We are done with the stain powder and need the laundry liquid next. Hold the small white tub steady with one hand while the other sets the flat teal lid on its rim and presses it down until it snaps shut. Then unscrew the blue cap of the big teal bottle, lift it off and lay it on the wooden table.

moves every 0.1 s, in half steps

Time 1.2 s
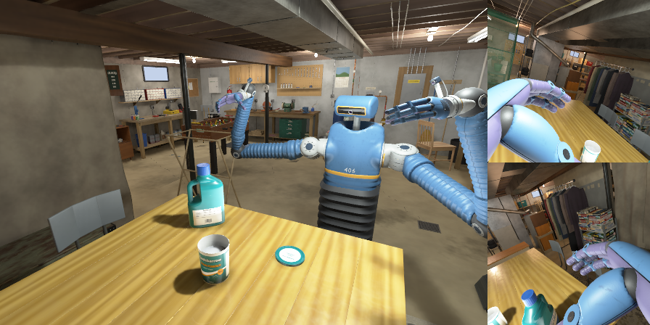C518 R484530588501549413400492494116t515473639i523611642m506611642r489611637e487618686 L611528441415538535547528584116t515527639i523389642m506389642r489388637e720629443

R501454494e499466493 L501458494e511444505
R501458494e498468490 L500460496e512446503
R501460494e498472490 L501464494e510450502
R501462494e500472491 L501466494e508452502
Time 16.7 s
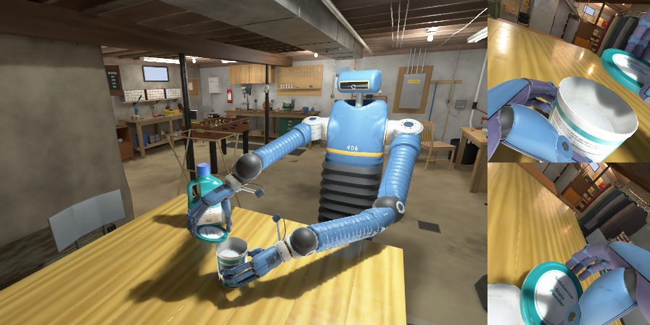C518 R472612423480597490413478455104t515483642i522602642m505603642r490598637e508602555 L489641420421544543548500588095t515510644i523399642m506400642r490403637e646631479

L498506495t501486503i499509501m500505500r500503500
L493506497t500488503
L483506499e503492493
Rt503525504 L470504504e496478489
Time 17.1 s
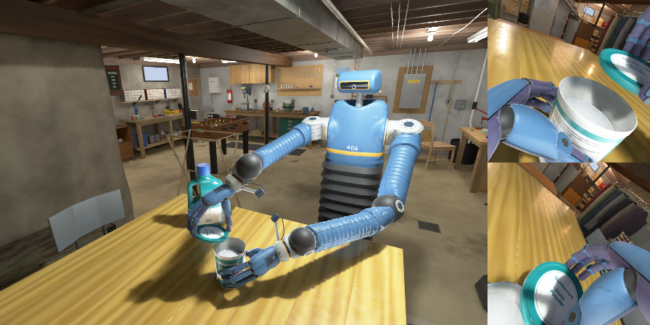C518 R472612423480597490413478455105t513483642i523602643m507603642r490598637e508602555 L487641420421544543548500588098t514512643i523399642m506400642r489402637e645630479

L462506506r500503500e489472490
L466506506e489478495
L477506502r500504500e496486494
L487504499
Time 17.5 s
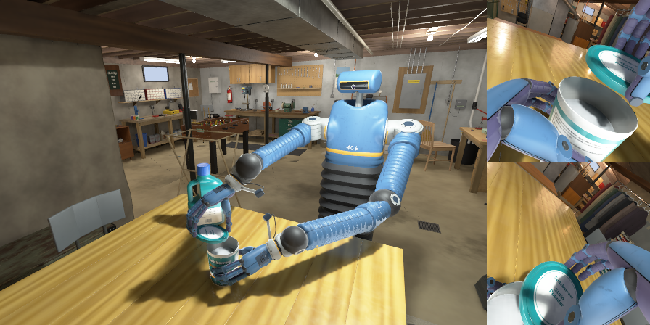C518 R472612423480598490413478455105t514483642i523602643m507603642r490598637e508602555 L482641422421544543548500588093t514509644i523400643m506401642r489403637e641624478

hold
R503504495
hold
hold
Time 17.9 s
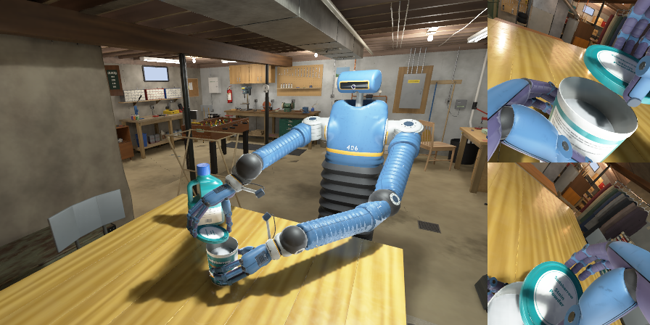C518 R473612423480597490413478455105t514483642i523602643m507603642r490598637e508602555 L482641422421544543548500588093t514509644i523400643m506401642r489403637e640623478

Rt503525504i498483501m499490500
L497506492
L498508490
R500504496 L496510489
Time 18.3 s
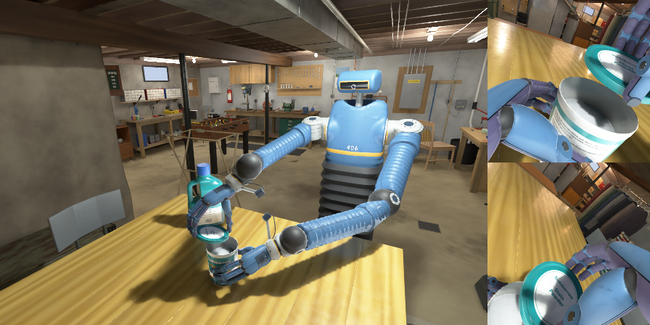C518 R473612423480597490413478455105t516483642i522602643m506602642r490598637e508602555 L482641422421544543548500588093t515510644i523401643m506402642r489404637e640623479

hold
hold
R507508494503500499500
R516512494504500497500
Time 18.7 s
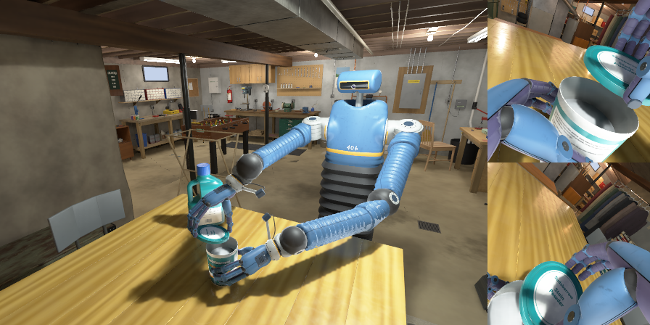C518 R473613423481598491413479455105t516483642i522602643m506602642r490598637e508603555 L481641422421544543548500588093t515510644i523401643m506402642r489404637e639623479

R528516493504500495500 Lr500504501
R534520494506502492500
R531522495506500492500t500525504
R524522496505500494500
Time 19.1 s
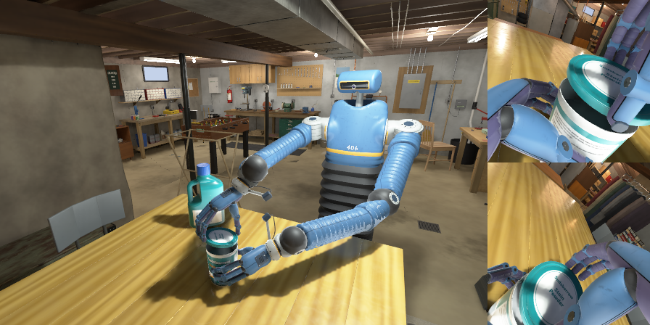C518 R480616423485599494412484455105t515483642i522602643m506602642r490598637e510604553 L481641422421544543548500588093t515510644i523401643m506402642r489405638e639623479

R513520495
R505520494
R499520493501500498500e489502515
R496520494 Lr501503500
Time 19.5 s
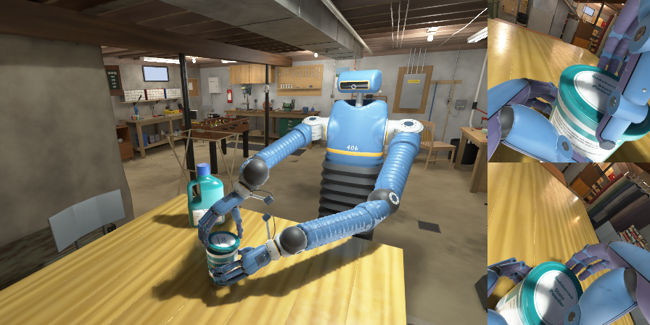C518 R481620423487599495412486455105t515483642i522602643m506602642r490598637e511605553 L481641422421544543548500588093t515510644i523401643m506402642r489405638e639623479

R494514493502500496500
R492512489
R490508489503500495500
R492508489503500495500
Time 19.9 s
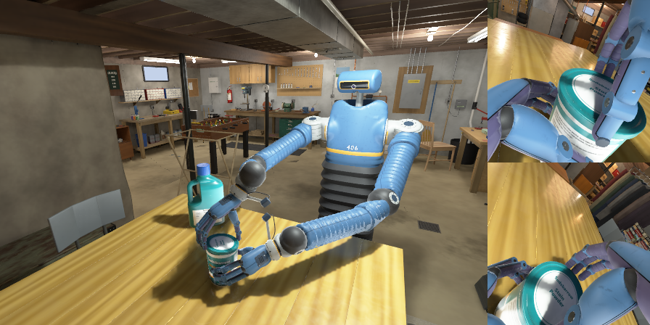C518 R480621422490599497412490454105t515482642i522601643m506602642r490598637e512605552 L481641422421544543548500588093t515510644i523401643m506402642r490405638e639623479

R493508492505500494500 L499508493
R494508495506500492500
R494508495504500491500
R495508496503500493500
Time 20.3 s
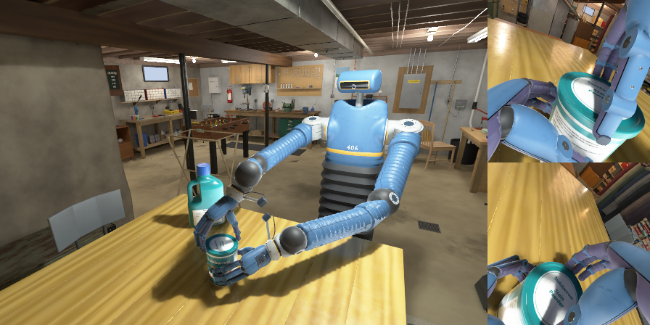C518 R479622422496600500411496454105t515482641i522601643m506602642r490598637e513603550 L481641422421544543548500588093t515510644i523401643m506402642r490404638e639623479

R497510496503500495500
R502512496
R502516496
R502520496
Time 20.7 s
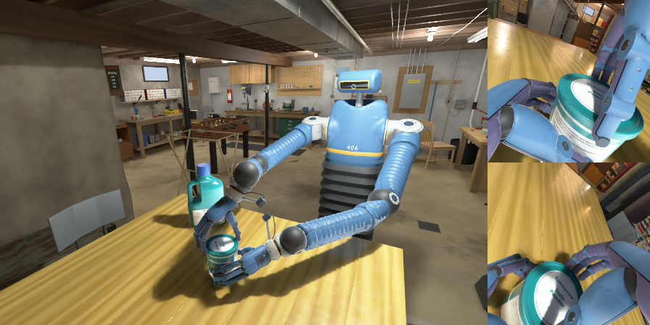C518 R479623422498600501411498454105t515482641i522601643m506602642r490598637e513603549 L481641422421544543548500588093t515510644i523401643m506402642r490404638e639623479

R502524496
R502528496
hold
R500526496
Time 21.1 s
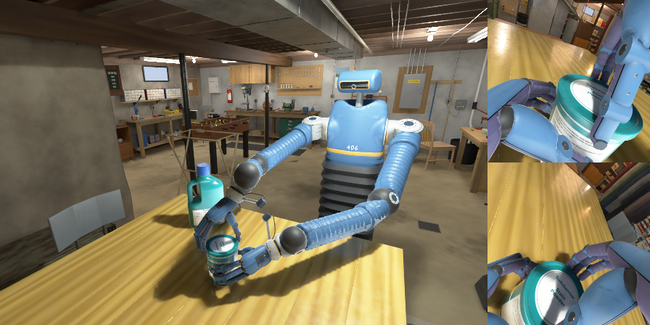C518 R480624422498600500411498454105t515482641i522601643m506602642r489598637e514604549 L481641422421544543548500588093t515510644i523401643m506402642r490404638e639623479

Ri500483501r500496500
hold
R500516496 Lt499489502r500503500
R502506496r500499500
R502500496
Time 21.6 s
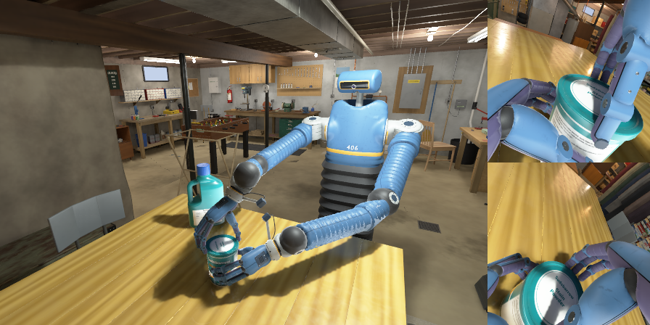C518 R479623422498600501411498454105t515482641i523601643m506602642r489597637e514604549 L481641422421544543548500588093t515510644i523401643m506402642r490404638e639623479

R502496496
R502494496
hold
Rr500501500
hold
R500496496
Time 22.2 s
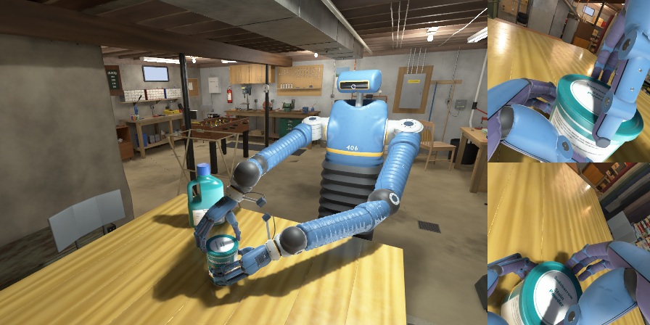C518 R480623422498600501411499454104t515483642i523602643m506602642r489597637e514603549 L481641422421544543548500588093t515510644i523401643m506402642r490405638e640623479

Rt501524504r500499500
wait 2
R500500496m500490500r500501500
R502502496t501512503i499491501m500495500r500501500 Lt499494501i500504500m500502500r500502500
Rt500501500i500501500m500501500r500501500 Lt500501500i500501500m500501500r500501500
Rt500499500 Lt500500498i500499500m500499500r500499500
Lt500500498
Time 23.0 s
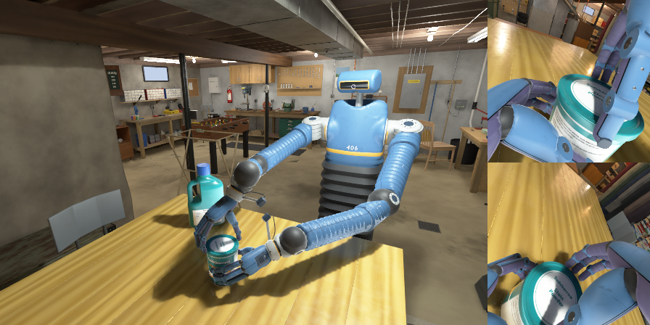C518 R480622422498600501411498454108t515481641i523603643m506604642r489597637e513603549 L481641422421544543548500588096t515512644i524400643m506402642r490404637e640623479

R500502496i500501500m500501500r500501500 Lt500500498i500499500m500498500r500498500
Rt500499500r500502500 Lt500502499i500498500m500498500r500498500
Rt500496499i500505500m500505500r500506500 Lt500505500i500495500m500495500r500495500
Rt500494498i500505500r500509500 Lt500508500i500495500r500493500
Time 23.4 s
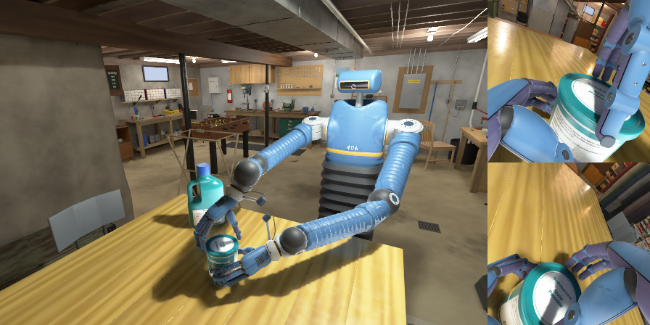C518 R480622422498600501411498454112t515479641i523605643m506606642r489600637e513603549 L482641422421544543548500588100t515513642i524397643m506399642r490401638e640623479

Rr500510500 Lt500507499m500498500
Rr500507500 Li499500500
hold
Li500502500
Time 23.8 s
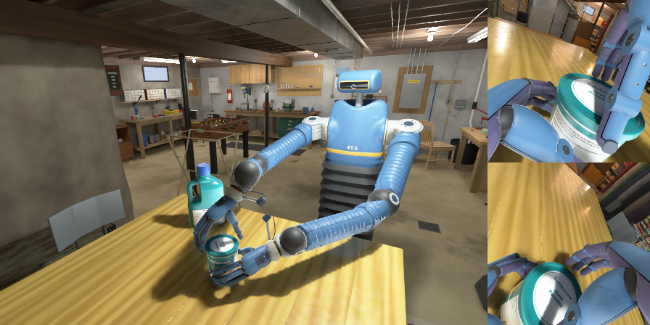C518 R480622422498600501411498454116t515474639i523609643m506609642r489610637e513603549 L481641422421544543548500588109t515520641i523395643m506396642r490396638e640623479

hold
hold
R500500496t500499500i500502500m500502500r500502500 L502500490t500504499i500497500m500496500r500496500
R500490496 L511494485t500507498i500493500m500493500r500493500e532504478
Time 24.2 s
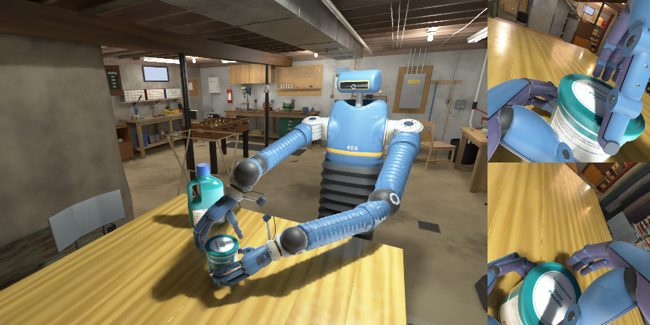C518 R480622422498600501411498454116t515474639i523610643m506610642r489611637e513603549 L482641421421544543548500588113t515523640i523394643m507394642r490393638e640623479

R500474496t500499500 L528484478e552498460
R502460496 L545472470e569498451
R498446504 L559460468e579502449
R494440517501500503500 L566454471
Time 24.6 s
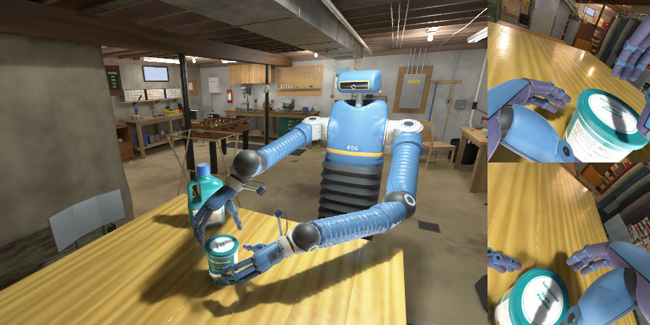C518 R479612423497600501411498454116t515476640i523611643m506611642r489612637e513599549 L492634417421544543547500588116t515527638i523390643m507390642r490389638e650622471

R489440539498502504500e457486544 L570448491502498501500
R483442560497502507500t500497499e443492566 L571444527502494501500
R478442576496502509500 L573446561499490502500
R477444582496502509500 L573446585499488502500e598570499
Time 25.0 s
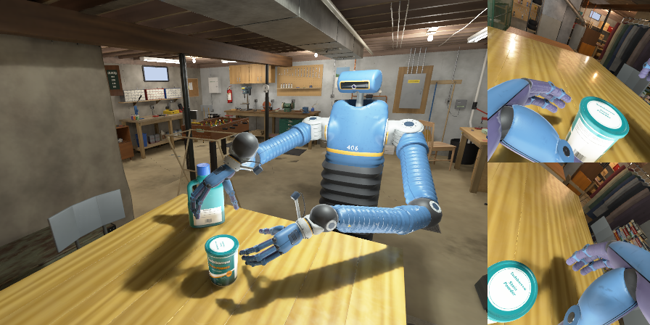C518 R475599437491600498411491455116t515473639i523611643m506611642r489612637e504597559 L507621424418544537542501591116t515527639i523390643m507389642r490389638e670627463

R478446585497502507500t500510503i500497500m500497500r500496500 L570446596501488503500
R478448585497502507500t500511503i500493500m500493500r500493500 L565448603501486503500
R476450584497500507500t500509502i500490500m500491500r500490500 L555454609498484504500
R476450584496500509500t500506501i500490500m500490500r500490500 L544460618498482504500
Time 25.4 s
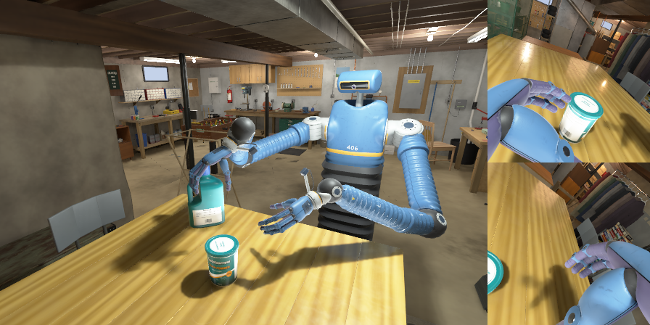C518 R470587455485599494411484456103t515484642i523602643m506602642r489603637e494598574 L520610446414542527531502595116t515527639i523390643m507389642r490389638e682642468

R477452588496502509500t500503500i500490500m500490500r500490500 L526470625500480504500e492564551
R477454588496502509500i500497500m500495500r500495500 L504482630500478504500e465560561
R476460590496502509500t500501499i500497499m500495499r500495500 L479498631498478504500e438556572
R475464592496502509500t500501502i500497500m500497500 L456512627499478502500e417554583
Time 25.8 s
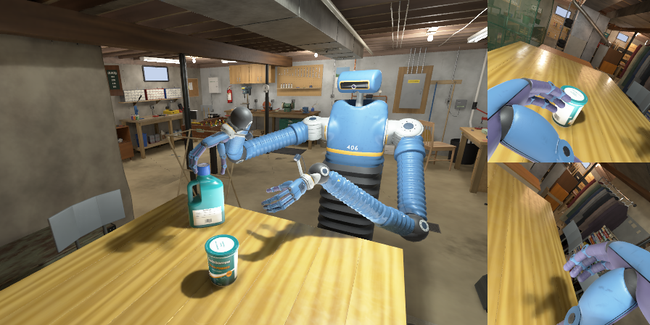C518 R465577475478597490412476459092t515487642i523595642m506594642r489594637e487597590 L520607473409540512515504599116t515527639i523389643m507389642r490389638e676654480

R474468594496502509500t500502501e464488605 L439522617501476503500e405544590
R476472595496502509500t500505502i500498500m500498500e467486608 L424532610500478504500e403530590
R478478591498502510500t500510501i500494500m500497500e473490611 L413538601498480504500e412490547
R479484587498502510500t500499501i500499500m501500500e478492613 L409542592499482502500e417444499
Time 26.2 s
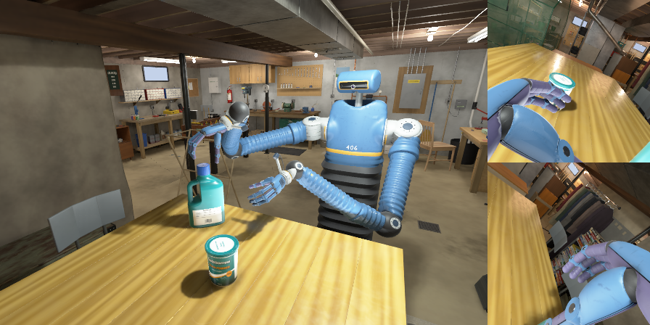C518 R459571495470595487414468461083t515492645i523589642m506590642r489593637e481595609 L503613495407538498499505600116t515527639i523389643m507389642r490389638e658659495

R481490575496502509500t500500498m500501500 L416540576499484502500e420420478
R485496561497502507500t500498497i500503500 L427536563499486502500e423422484
R489500543t500500497 L444530545500490500500e436438495
R492502527499500502500 L462520529500494500500e453458502
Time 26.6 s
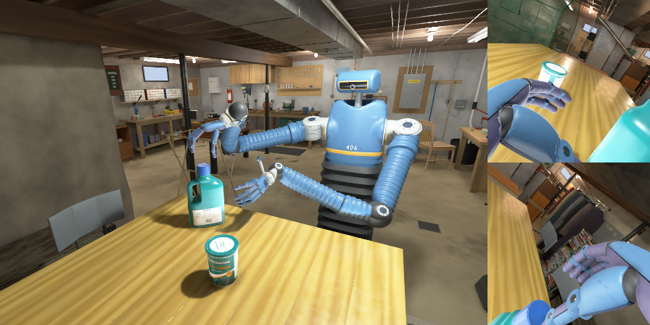C518 R456570508466593485415463462087t515490642i523592643m506592642r489593637e479595624 L489619507408536489490505599116t515527639i523389643m507389642r490389638e644644491

R497502512 L481512513e471476504
hold
hold
R500502496
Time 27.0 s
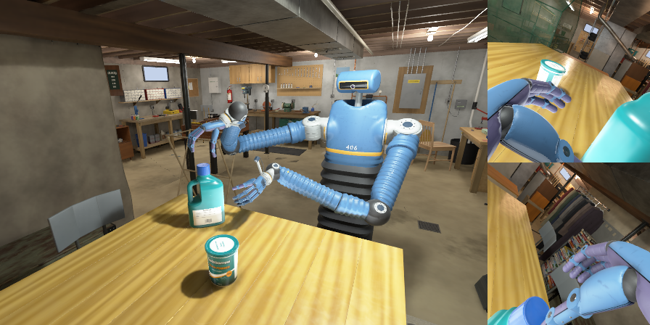C518 R456570509466593485415462462087t515490641i523592643m506592642r489593637e478595627 L488620508408536488490505599116t515527639i523389643m507389642r490389638e641641491

L499502497
hold
R499502497
R499502497
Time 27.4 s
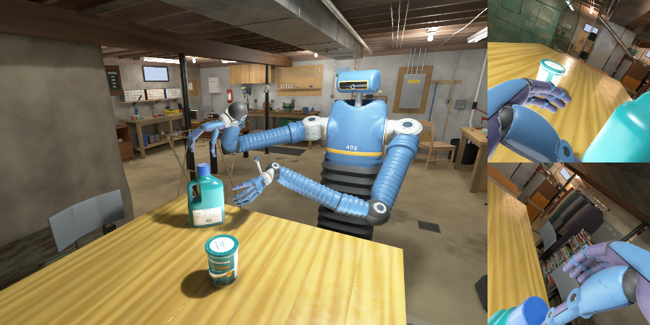C518 R456570509466593485415463462087t515490641i523592643m506592642r489593637e478594627 L487620509408536488490506599116t515527639i523389643m507389642r490389638e641641491

R499500497 L502502496
hold
hold
hold
R499512497501502498500
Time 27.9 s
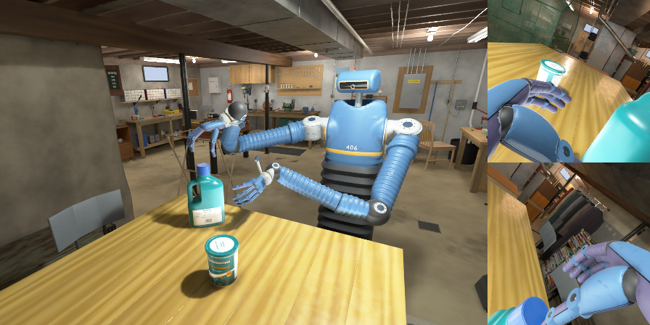C518 R455570509466593485415463462087t515490641i523592643m506592642r489593637e478594627 L488620509408536488490506599116t515527639i523389643m507389642r490389638e641641491

R499522497502502496500
R497536496503504495500
R496548498503504493500
R497552496503502493500
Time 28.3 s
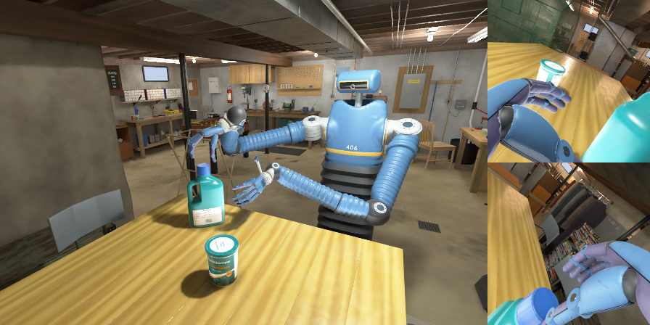C518 R455578510470594487413467464087t515490641i523592643m506592642r489593637e479597628 L488620509408536488490506599116t515527639i523389643m507389642r490389638e641641491

R499548497503502495500t500501500i500499500m500498500r500498500
R499546497t500505500i500496500m500495500r500495500
R500542496m500495500r500495500
R500536496t500505501i500496500m500495500r500495500
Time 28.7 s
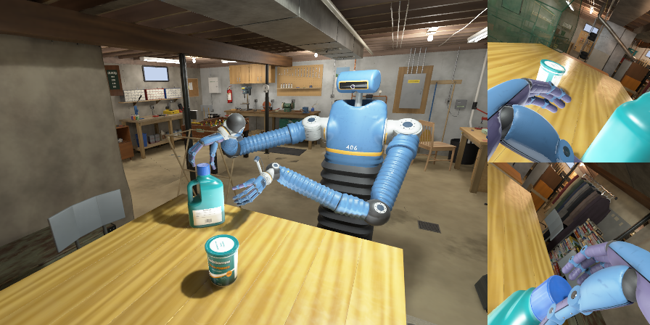C518 R455586510471595488412469464077t515496642i523588643m506587642r489588637e479600630 L488620509408536488490506599116t515527639i523389643m507389642r490389638e641641491

R502526496t500503501m500499500
R501514498t500512503i500493499m500496499
Rt500501500i500498500m500499500
R500504496
Rt500497499i500498500m500499501r500498500
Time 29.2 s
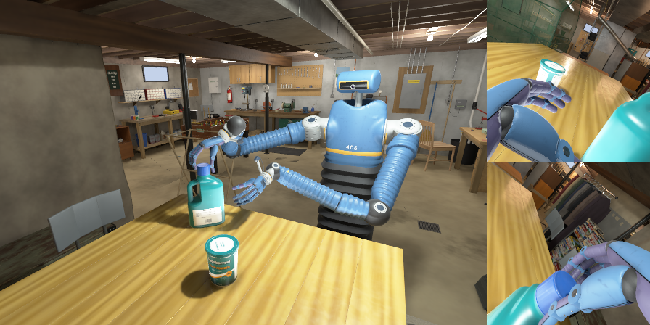C518 R455588510471595488412469464071t515499643i523584642m506584642r489586637e480601632 L488620509408536488490506599116t515527639i523389643m507389642r490389638e641641491

Ri500494500m500495500r500495500
Ri500491500m500492500r500492500
Ri500500499m500490500r500490500
Rt500508502i499496499m500499499r500495500
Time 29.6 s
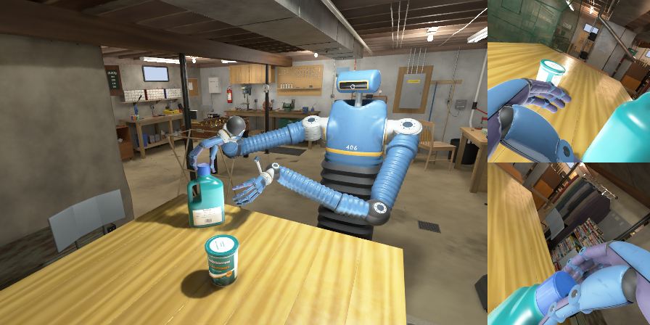C518 R455589510471595488412469464067t515498642i523580642m506579643r489577637e480601631 L488620509408536488490506599116t515527639i523389643m507389642r490389638e641641491

R502502496t500527504i499486497m500495498
Rt501544502i498476495m500490496
Rt502547500i498473493m500486496
Rt502545499i498470492m500483495
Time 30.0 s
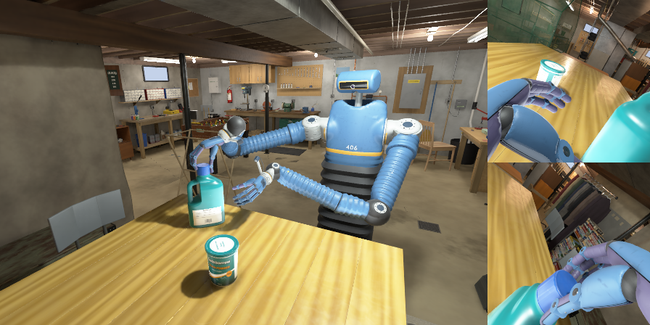C518 R455589510471595488412469464058t514508645i523581642m506581642r489576637e480601632 L488620509408536488490506599116t515527639i523389643m507389642r490389638e641641491

R500500496500508500500i497468492m500481495r500498500 L490506498e486488502
R501500494501518498500 L478512499e477474498
R500500491501528498500t504540498e498492486 L462520502e464450492
R500500491500532500500t505541498i497468491r500494499 L446528502e451432492
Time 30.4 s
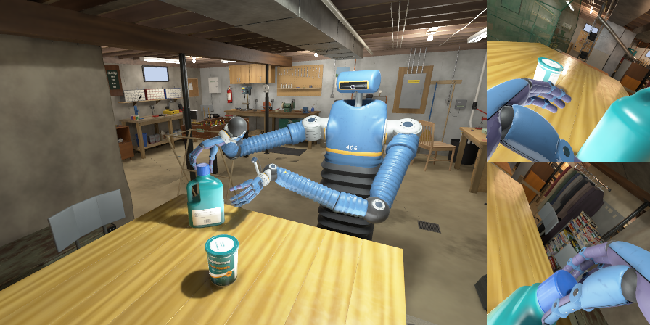C518 R455589510470595491409468475057t513510646i523581642m506582642r489575638e480602627 L483622509408536488490506599116t515527639i523389643m507389642r490389638e638636489

R501500494503528499500 L437530504e442420497
R504500495503520499500 L435530503501498498500e442438515
R504500495501512498500i497467491r500498499 L442524502e449466529
L450518503e456486537
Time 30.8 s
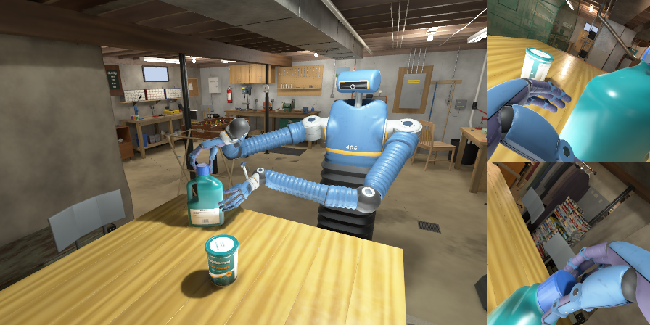C518 R455589509468595496406468488056t514510646i523581642m506581642r489573637e480601621 L470627510408537487489506599116t515527639i523389643m507389642r490389638e627624491

L453514500e461490537
Rr500495499 L455510497e463488536
L463508498e468488531
L475506497
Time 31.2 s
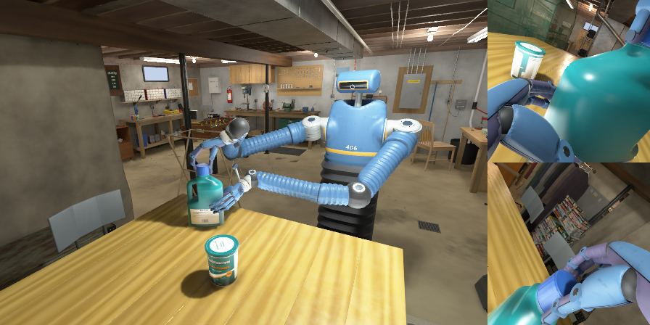C518 R455589509468595496406468489056t514510646i523581642m505581642r489573637e480601621 L461629511408537488489505599116t515527639i523389643m507389642r490389638e621623497

Rt505540498r501499500 L487504499
L495504496
hold
Lt500494503i500501500m499501500r500501500
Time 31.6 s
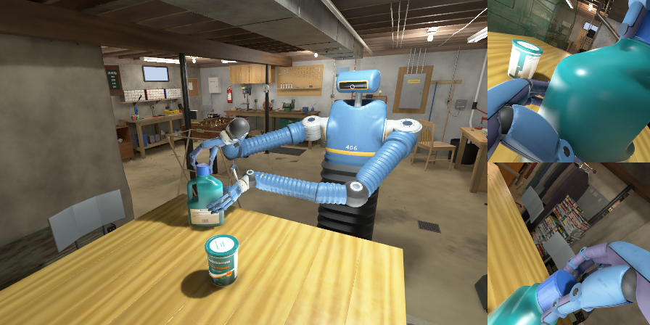C518 R455589509469595496406468489056t515511646i523581642m505581642r489573637e480601621 L459630510408537488489505599116t515527639i523389643m507389642r490389638e619622499

L501502498t500491503i500505500m499505500r500505500
Lt500489502i500508500m500508500r500508500
Lt500491503i500510500m500510500r500510500
Lt500492502i500510500m500510500r500510500
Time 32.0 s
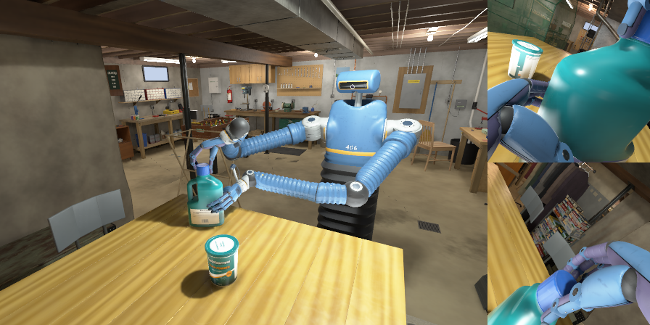C518 R455589509469595496406468489056t515511646i523581642m505581642r489573637e480601621 L459629511408537487489505599102t515515642i523398643m506398642r490397637e619622499

Lt500491500i500510500m500511500r500511500
Lt500495498i500499500m500511500r500511500
Lt500497498m500501500r500511500
Lt500495504i499505500m500501500r500501500
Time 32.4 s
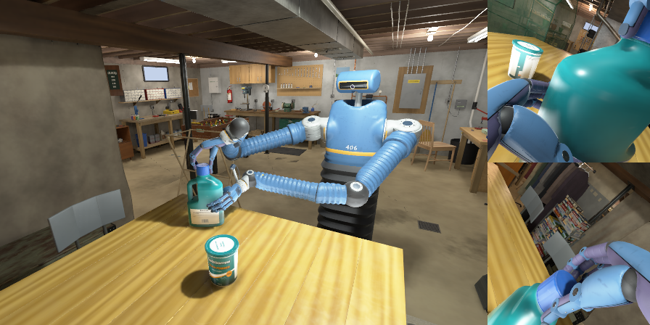C518 R455589509469595496406468489056t515511646i523581642m505581642r489573637e480601621 L459630510408537487489506599089t515508642i523401643m506406643r490407638e620622499

Rt505538497m500481495r500498500 Lt500481503i499517500m500507499r500503500
Lt501462500i498526498m500513498r500505500
Lt503453498i498527498m500515498
Rt502539499r500501500 Lt505453502r500506500
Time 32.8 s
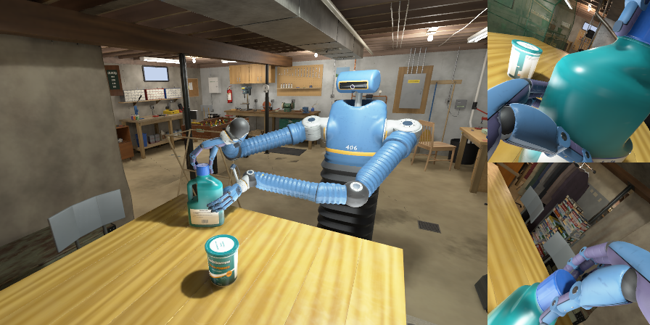C518 R455589509468595496406468489058t516508645i523582643m505581643r489573638e480601620 L459629511408537488489506599092t514508643i523399642m506402643r490401638e620622499

Li498533498m500520497
Lt503461496m500518497r500508500
Rr500497500
Lm500515498r500508500
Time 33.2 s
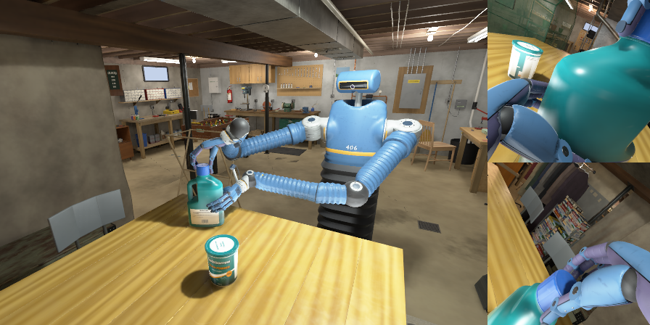C518 R455589509468595496406468489058t516509645i523582643m505581643r489573638e480601621 L459630510408537487488506599085t514505644i523404643m506406642r490406638e619622499

L502502501
R499500497501494498500t502538499r500503500
R499500497501484498500
R499500502501470498500
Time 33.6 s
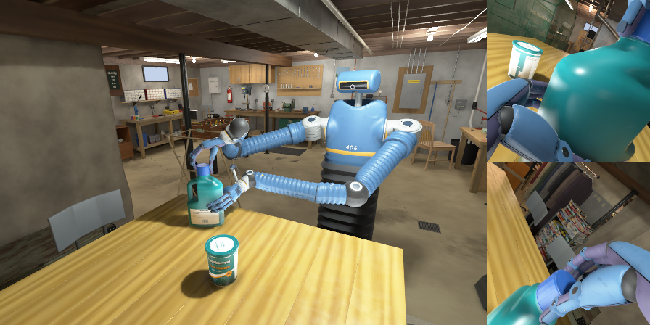C518 R455589509468595494407468482057t518509646i522582643m504580643r489575638e480601623 L459630510408537487488506599084t515505644i523404643m506406642r490406638e619622499

R498500504501454498500t500538499i498469492m501484496r501493498
R498500504499444497500 L502502501
R498500504499438497500t494538498i500467492
R499500502499430497500t491538498i500466491m503484496r500503501e498468623 Li499527498r500507499
